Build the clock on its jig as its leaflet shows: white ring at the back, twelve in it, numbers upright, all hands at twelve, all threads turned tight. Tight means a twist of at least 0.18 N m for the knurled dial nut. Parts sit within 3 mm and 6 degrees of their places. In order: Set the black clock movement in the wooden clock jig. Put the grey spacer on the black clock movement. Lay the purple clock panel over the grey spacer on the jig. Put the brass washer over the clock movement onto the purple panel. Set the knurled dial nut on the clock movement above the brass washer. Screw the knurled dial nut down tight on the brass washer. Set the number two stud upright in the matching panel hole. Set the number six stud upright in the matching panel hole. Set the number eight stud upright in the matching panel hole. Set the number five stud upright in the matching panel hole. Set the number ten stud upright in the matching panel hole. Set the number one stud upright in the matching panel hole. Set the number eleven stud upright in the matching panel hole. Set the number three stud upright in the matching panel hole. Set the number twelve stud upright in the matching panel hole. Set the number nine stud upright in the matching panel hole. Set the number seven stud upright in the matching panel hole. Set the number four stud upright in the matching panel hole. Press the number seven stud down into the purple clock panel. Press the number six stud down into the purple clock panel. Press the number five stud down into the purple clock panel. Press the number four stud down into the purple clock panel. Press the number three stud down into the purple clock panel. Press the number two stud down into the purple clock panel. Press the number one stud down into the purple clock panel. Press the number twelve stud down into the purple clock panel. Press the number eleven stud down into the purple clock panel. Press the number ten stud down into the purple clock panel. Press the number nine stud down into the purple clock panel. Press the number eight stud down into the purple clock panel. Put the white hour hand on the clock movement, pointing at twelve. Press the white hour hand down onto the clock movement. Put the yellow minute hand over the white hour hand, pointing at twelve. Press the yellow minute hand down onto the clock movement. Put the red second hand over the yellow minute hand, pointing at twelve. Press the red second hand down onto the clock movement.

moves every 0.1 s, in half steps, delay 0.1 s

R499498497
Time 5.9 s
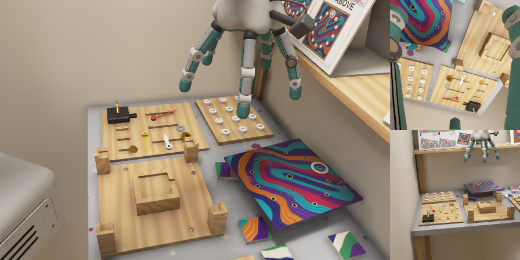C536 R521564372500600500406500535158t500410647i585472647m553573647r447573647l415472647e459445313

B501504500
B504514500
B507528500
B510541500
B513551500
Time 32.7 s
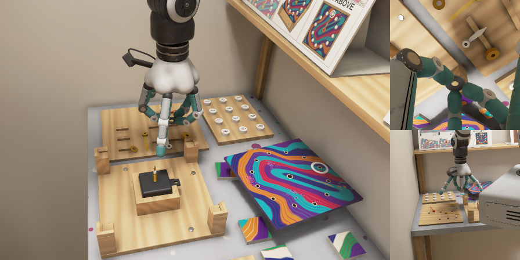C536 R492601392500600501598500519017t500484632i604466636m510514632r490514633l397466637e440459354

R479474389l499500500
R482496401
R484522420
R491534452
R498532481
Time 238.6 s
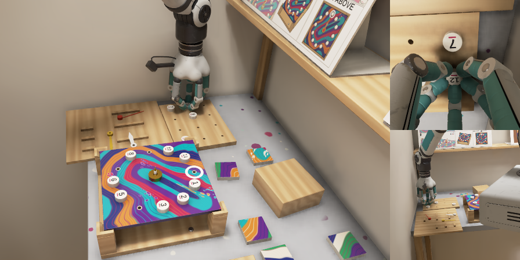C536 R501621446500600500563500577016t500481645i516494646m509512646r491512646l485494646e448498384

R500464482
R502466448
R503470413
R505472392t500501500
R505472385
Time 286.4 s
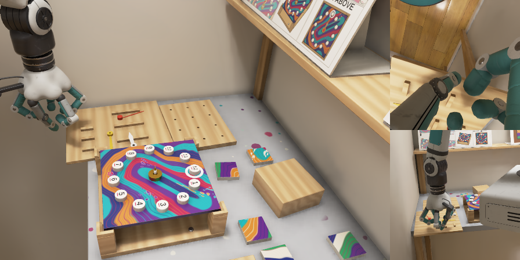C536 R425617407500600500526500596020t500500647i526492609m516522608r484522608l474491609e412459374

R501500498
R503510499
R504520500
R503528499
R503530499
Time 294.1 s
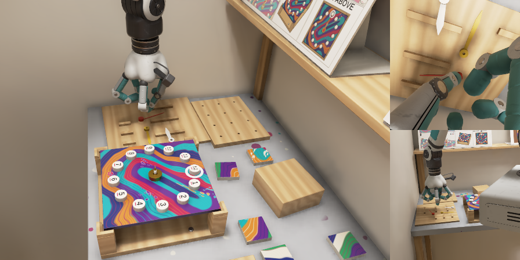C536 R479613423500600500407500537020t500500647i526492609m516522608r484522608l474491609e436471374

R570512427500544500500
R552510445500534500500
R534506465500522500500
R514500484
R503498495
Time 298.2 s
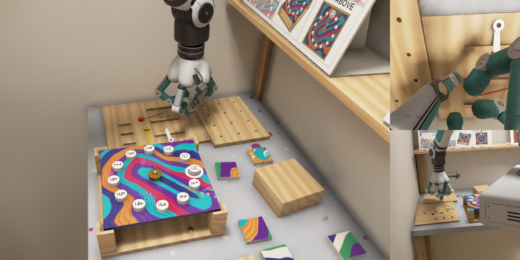C536 R501614426500600501422499563020t500500647i526492609m516522608r484522608l474491609e448482374

hold
hold
hold
Rt500495502i501499504m500501504r500501504l499500505
Rt500473508i516495524m505508521r495508521l484495524
Rt500442509i547484536m520527537r481527537l451484535
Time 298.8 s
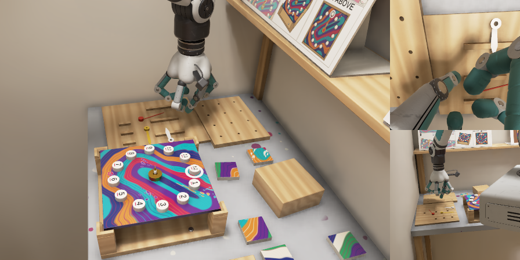C536 R501613426500600500422499563023t500497648i527491612m516523611r484523611l473491612e447481373

Rt500430501i576475518m529540532r471540532l428477521
Rt500444493i563479501m530541515r470541515l434479498
Rt500468492i537488488l463488487
Rt500483493i514496491m509512498r491512498l485495490
Ri506498495m503504499l492497493
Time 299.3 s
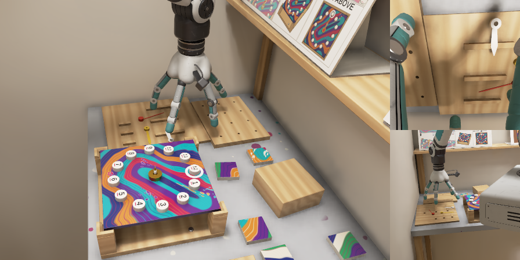C536 R501613426500600500422499563156t500416649i606465635m551571647r449570647l394466635e447481373

Rt500496498
Rt500502500i506498495m499499500r501499500
R501496498t500510500m497495500r503496500
R501494498500502500500t500513500m495493500r505493500
R498492499500510500500t500511500m494492500r505492500
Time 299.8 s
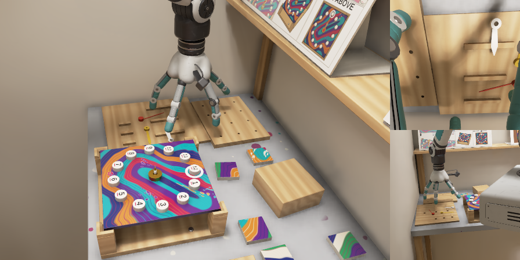C536 R502612426500600500423499563153t500417647i611464631m550569647r450569647l388463629e447481373

R498490499500520500500t500507500m494492500r506492500
R499492497500526500500t500505500m494492500r506492500
R499494497500530500500t500504500m494491500r506491500
R499496497500534500500t500505500m494491500r506491500
R498496499500534500500t500506500m494491500r507491500
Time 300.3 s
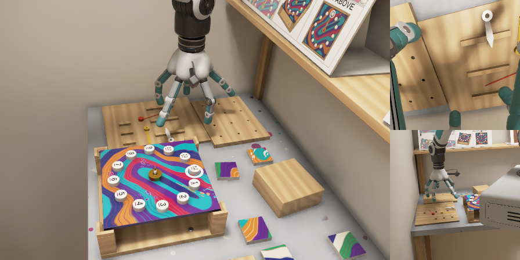C536 R502611426500600500438499579124t500429647i611464631m541556647r459556647l388463629e447480373

R499496497500534500500t500507500m493491500r507491500
R499496497500534500500t500507500m493491500r507491500
R499498497500534500500t500507500m493491500r507490500
R498498499500534500500t500508500m493491500r507490500
R498498499500534500500t500508500m493490498r507490498
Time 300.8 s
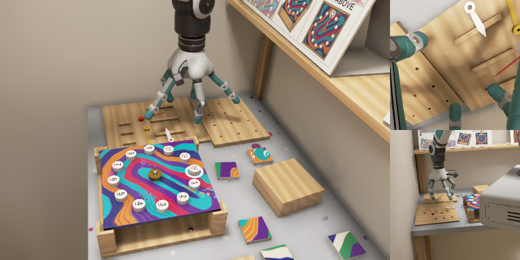C536 R502611426500600500466500594094t500440647i611464631m531543647r470542647l388463629e447480373

R499498497500532500500t500508500m493490494r507491494
R499498497500532500500t500509500m493491491r506491490
R499498497500534500500t500510499m494491488r506491488
R498498499500534500500t500511496m494492492r506492492
R499498497500534500500t500511491m494492495r506492496
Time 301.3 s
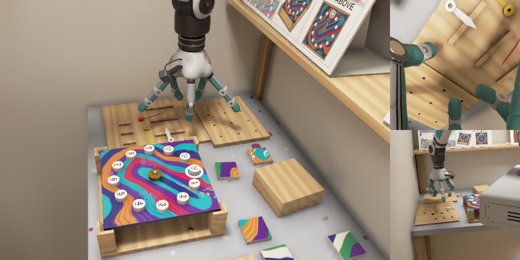C536 R502610426500600500497500600059t500454646i611464631m520527635r480527635l388463629e447480373

R499498497500534500500t500511489m494492499r506492499
R499498497500532500500t500510490m497495499r503495499
R498498499500532500500t500510495m497496500r503496500
R498498499500534500500t500508498
R499498497500534500500t500507499
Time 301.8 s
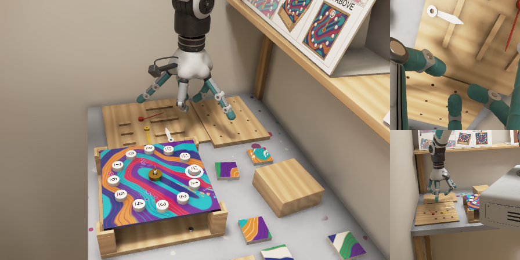C536 R502610426500600500529500596033t500472633i611464631m513518633r487518633l388463629e447480373

R499498497500534500500t500505500
R499496497500534500500t500498499m499499499r501499499
R498496499500532500500t500501500m500500499r500500499
R499498497500532500500t500502500
R499498497501534498500
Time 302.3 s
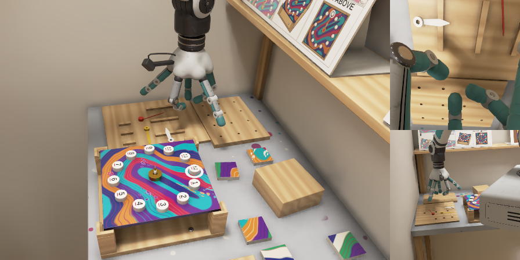C536 R501610426500600500557500582028t500476633i611464631m512517632r488517632l388463629e447480373

R499498497501534498500t500502500m500500501r500500501
R498498499500534500500
R498498499500534500500
R499498497500532500500
R499498497500532500500
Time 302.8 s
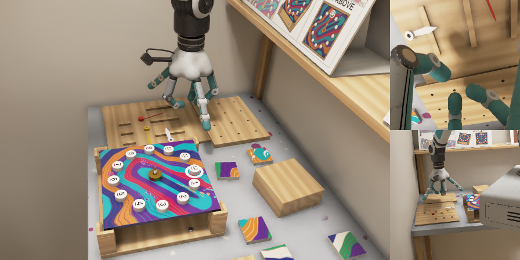C536 R501610425500600500580500560026t500479633i611464631m512517633r488517633l388463629e447479373

R499498497500534500500
R498500499500534500500
R498504499500534500500
R499506497500534500500
R499508497500532500500
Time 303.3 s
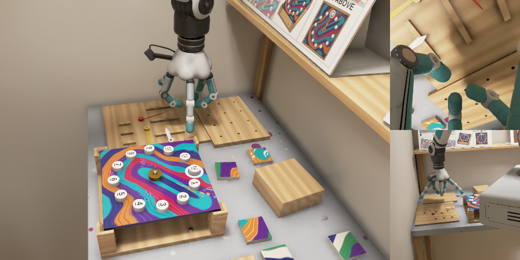C536 R501611425500600500595500532026t500479633i611464631m512517633r488517633l388463629e447480373

R499514497502532501500
R499520497503530499500
R499522497501524498500
R498522499500516500500
R498522499500508500500
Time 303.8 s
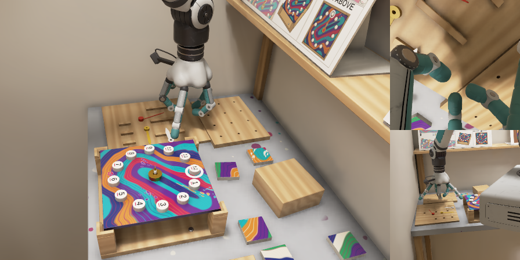C536 R501616425500600500600500506026t500479633i611464631m512517633r488517633l388463629e448482374

R501518498
R501510498
R498506499
hold
hold
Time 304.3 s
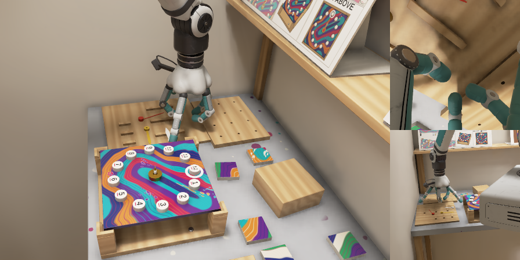C536 R501620425500600500600500504026t500479633i611464631m512517633r488517633l388463629e449485375

R499498497
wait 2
R498492499
R498484499
R499480497
R499482497
R500486500
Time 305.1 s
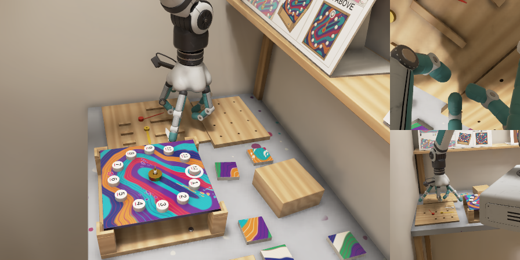C536 R501618425500600500600500504026t500479633i611464631m512517633r488517633l388463629e449484374

hold
hold
hold
R499498497t500501501i500500499m500500501r500500501l501501502
Rt500510504i486506511m500499507r501500507l516507513
Rt500527505i455517524m503505517r498505517l548519526
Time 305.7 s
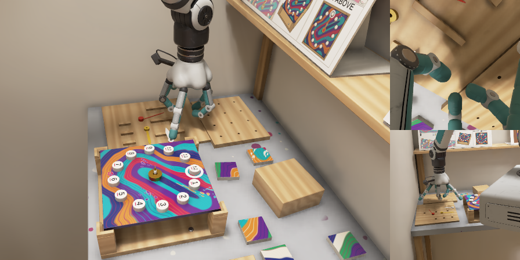C536 R501616425500600500600500504026t500479633i611464631m512517633r488517633l388463629e448483374

Rt500539498i434525522m500501518r499505519l566527525
Rt500535492i439523512m500502513r501502512l569528513
Rt500520492i460515501r503499505
Rt500507497i483507499m500500502l524509498
Rt500500501i492503498m499499500r500500501l505501499
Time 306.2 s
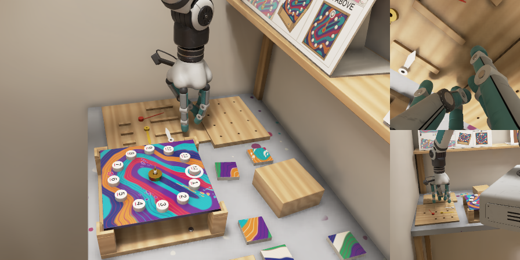C536 R501616425500600500600500504034t500522632i536492657m515522655r486523655l463495657e448483374

Rt500495504i493501495m498496495r501497495l506500495
Rt500486510i491500480m497495479r501495480l508498481
Rt500482511i497497462m501499463r499497463l504496462
Rt500482510i504496459m505506461r495504461l496494459
Rt500485509i508496476m502506475r498505475l493495476
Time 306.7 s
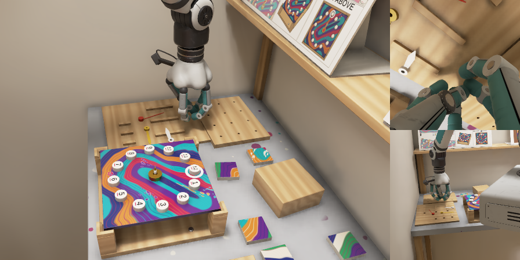C536 R501616425500600500600500504020t500515638i517496636m513514636r487515637l483497636e448483374

Rt500493504m503505488r497506488l494497492
Ri504498497m502503496r498503495l496499497
Ri502499497l498499497
R503498499500506500500r499501499
R511498501500520500500
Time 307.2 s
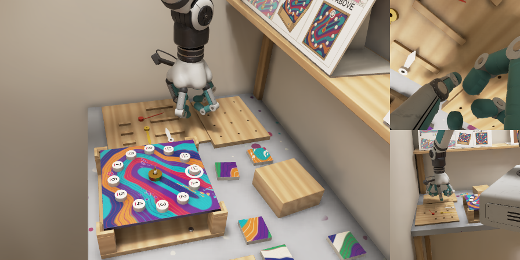C536 R501616425500600500600500504019t500500647i525492609m516521608r485521608l475492610e448483374

R523498502500538500500l500500499
R536498504500560500500
R541496506500568500500
R533496505500556500500
R521496503500536500500
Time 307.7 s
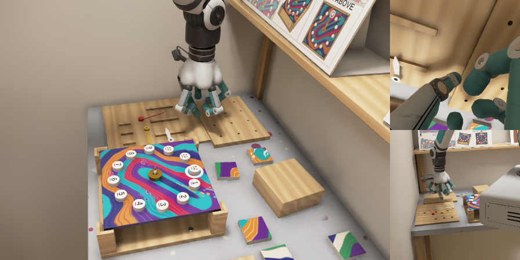C536 R509616426500600500593500464020t500500647i526492608m516522608r484522608l474491608e451487374

R509498500501516498500
R503498499501504498500
hold
hold
R492490494500482500500
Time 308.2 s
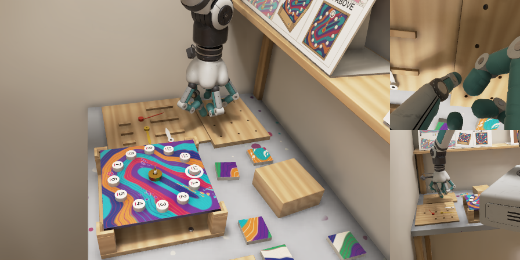C536 R512616427500600500586500449020t500500647i526492608m516522608r484522608l474491608e453489374

R484482486500462500500
R477472478500438500500
R471466473500422500500
R467462471500414500500
R465462470500412500500
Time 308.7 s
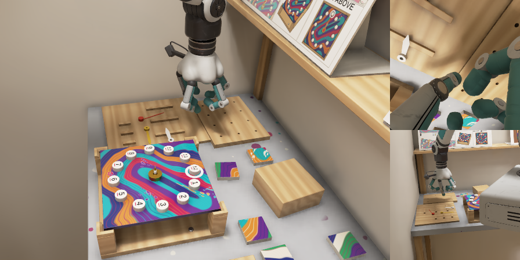C536 R507610422501600500600499497020t500500647i526492608m516522608r484522608l474491608e450482371

R467462471499412502500
R467462471499412502500
R468464469500412500500
R468464469500412500500
R468462469499412502500
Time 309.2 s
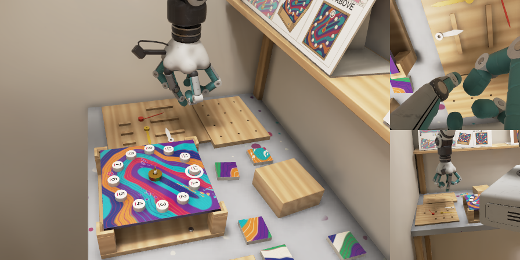C536 R498600415501600501570499571020t500500647i526492608m516522608r484522608l474491608e443469365

R469462472499412502500
R469462472500412500500
R467462471498412499500
R468462469498412499500
R467464471500412500500
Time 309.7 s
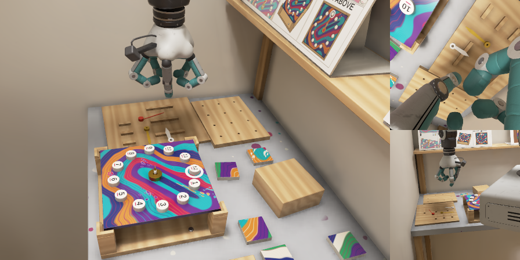C536 R490591407501600500495500600020t500500647i526492608m516522608r484522608l474491608e435459358

R469464472499412502500
R469464472499416502500
R476470476500430500500
R483480481500450500500
R489490490500474500500
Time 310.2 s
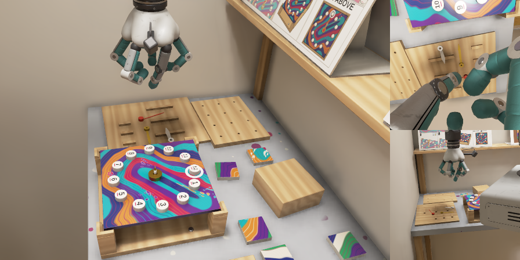C536 R482582401500600501430500571020t500500647i526492608m516522608r484522608l474491608e426451351

R497494496
hold
hold
R502510501
R507526503500502500500
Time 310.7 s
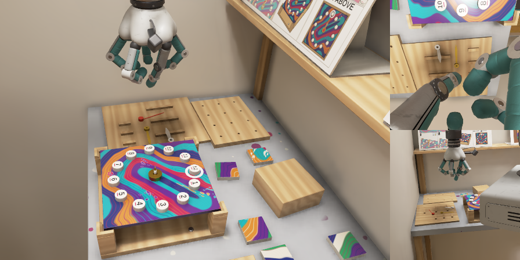C536 R482581400500600501425500566020t500500647i526492608m516522608r484522608l474491608e425450350

R515550509500506500500
R524570514500508500500
R529588518500510500500
R531594519500510500500
R527590517500508500500
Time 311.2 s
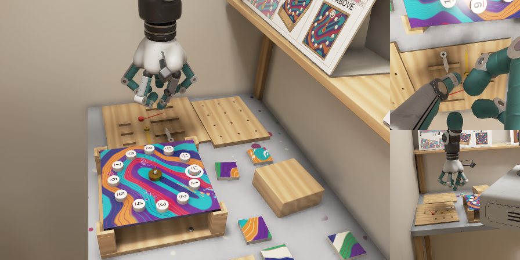C536 R487599404499600500430500571020t500500647i526492608m516522608r484522608l474491608e435459358

R524580516501508498500
R517556510501506498500
R511534505501504498500
R504514502
hold
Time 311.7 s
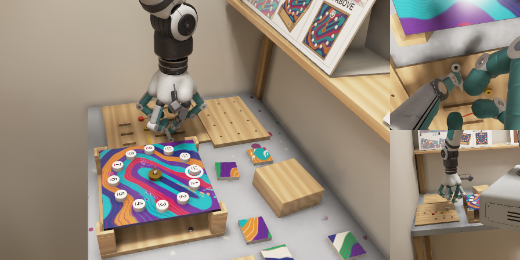C536 R492616407500600500434500575020t500500647i526492608m516522608r484522608l474491608e445472366

hold
hold
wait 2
R498506499
R498514499
R498520499
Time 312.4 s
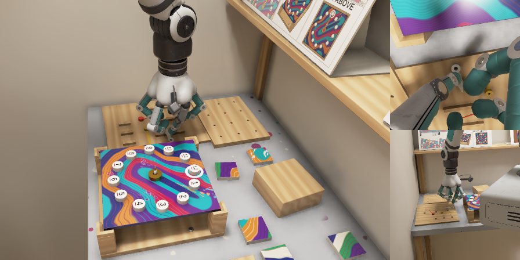C536 R492616407500600500434500575020t500500647i526492608m516522608r484522608l474491608e446473367

R498522499
R500518500
R500514500
hold
hold
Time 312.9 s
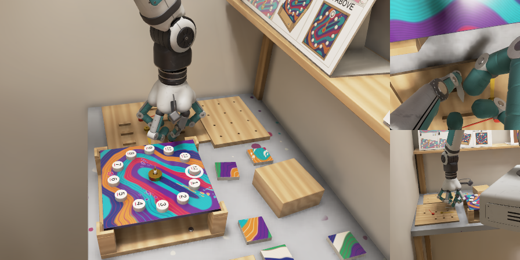C536 R492621408500600500434500575021t500501646i526492608m516522608r484522608l474491608e447476368

R506504501t500498501
R514504504
R522504510t500497501
R525504516t500496502
R525502516
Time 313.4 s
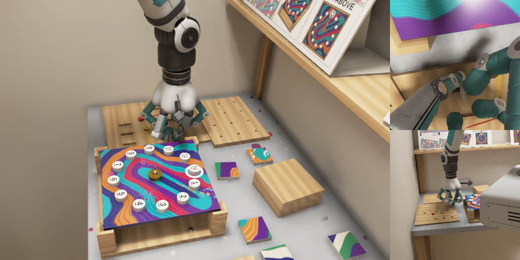C536 R495622409500600500434500575021t500502646i526492608m516522608r484522608l474491608e449478369

R525498516t500499501
R525496518t500501500
R522498519
R515498520t500501499
R506500520
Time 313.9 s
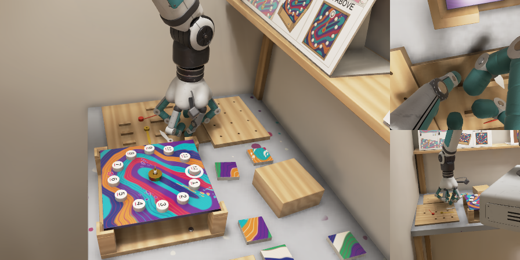C536 R502622414500600500434500575020t500499647i526492608m516522608r484522608l474491608e451483371

R500500524
R497498530
R493498530
R491498529
R493498525
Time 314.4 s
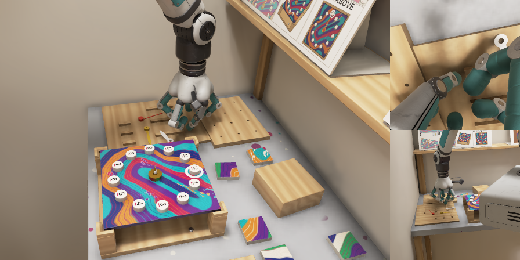C536 R503622421500600500434500575020t500500646i526492608m516522608r484522608l474491608e451486374

R495498520
R496498509
hold
R498490499
R499480497
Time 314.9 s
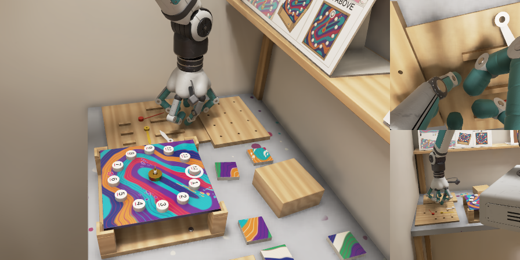C536 R501622426500600500434500575020t500500646i526492608m516522608r484522608l474491608e450487376

R499464497
R499454497
R498460499
R500472500
R498486499
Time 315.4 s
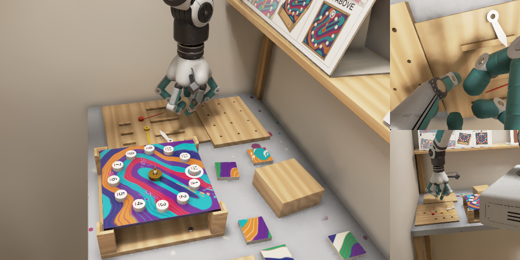C536 R501614426500600500434500575020t500500646i526492608m516522608r484522608l474491608e448482374

hold
hold
hold
Rt500495502i502500505m500501504r500501504l498500505
Rt500480507i516495524m505508521r495508521l484495524
Rt500446510i549484535m519527537r480527537l453485536
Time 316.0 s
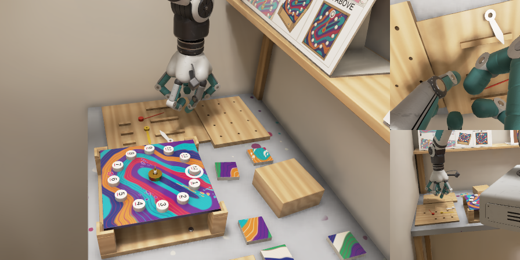C536 R501613426500600500434500575023t500497648i527491612m516522611r484522611l473491612e447481373

Rt500425500i571477521m529540532r471540532l424475518
Rt500436492i567478497m530541515r470541515l437479501
Ri538487487l463488488
Rt500485495i515495490l486495491
Rt500495498i508498494m503504499r497504499l491497493
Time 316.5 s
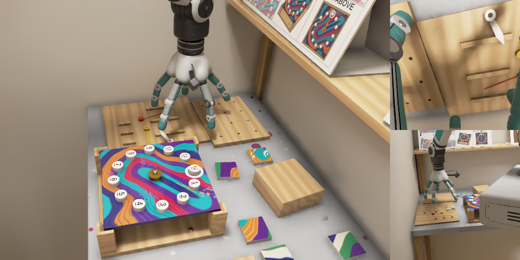C536 R501613426500600500434500575157t500413648i607465634m551570647r449570647l395466635e447481373

Rt500497499l494498495
Rt500503500m500499500r500499500
R501498498500504500500t500508500m497496500r503496500
R501498498500506500500t500511500m495493500r505493500
R499498497500514500500t500511500m494492500r506492500
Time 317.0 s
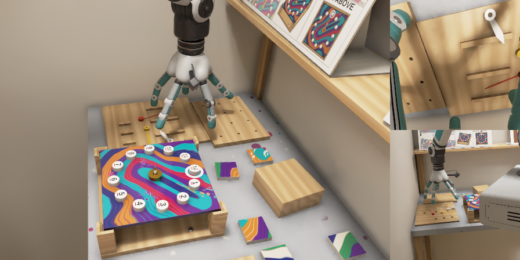C536 R501613426500600500435500576154t500416647i613464629m550569647r450569647l389464631e447481373

R498496499500520500500t500508500m494492500r506492500
R498496499500526500500t500506500m494492500r506492500
R498496499500530500500t500504500m494492500r506491500
R499498497500532500500t500505500m494491500r507491500
R499496497500532500500t500506500m494491500r507491500
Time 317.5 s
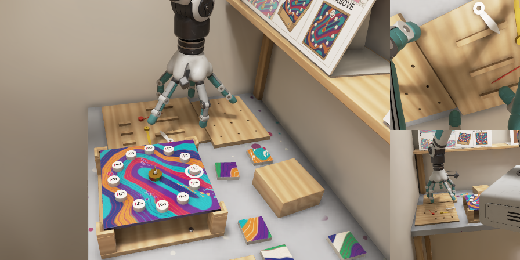C536 R501612426500600500453500588124t500428647i613464629m541556647r459556647l390464631e447481373

R499496497500532500500t500507500m494491500r507491500
R499496497501532498500t500507500m493491500r506491500
R499498497501532498500t500508500m493491500r506491500
R498498499500530500500t500508500m493491500r507491500
R498498499502530501500t500508500m493491499r507490498
